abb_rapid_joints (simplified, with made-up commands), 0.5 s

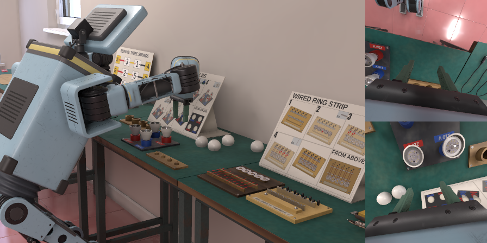R joints 134 13 -98 75 103 -87 65, 578 -37 104, -1 3 -100, 7 100 3, 68. L joints 124 63 -74 134 103 -102 69, 372 259 133, 0 0 -100, 7 100 0, 60. Torso joints 325. Base. Camera -689 -1739 603, 58 78 -24, 80 -60 1
T_ROB_R: MoveAbsJ [133.6,12.8,-97.6,74.5,102.9,-86.7,64.7], v10, fine, tool0;
T_ROB_R: g_MoveTo 67.6;
T_ROB_L: MoveAbsJ [124.1,63.1,-73.7,134.2,102.8,-101.8,68.6], v10, fine, tool0;
T_ROB_L: g_MoveTo 59.8;
Set_torso [324.8];
Set_base [0.0,0.0,0.0];

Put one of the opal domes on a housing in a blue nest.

T_ROB_R: MoveAbsJ [131.1,17.4,-98.2,60.2,102.2,-87.2,46.0], v300, fine, tool0;
T_ROB_L: MoveAbsJ [124.2,63.1,-73.6,134.2,103.0,-102.0,68.6], v10, fine, tool0;
Set_torso [323.7];
Set_base [0.0,0.1,0.0];
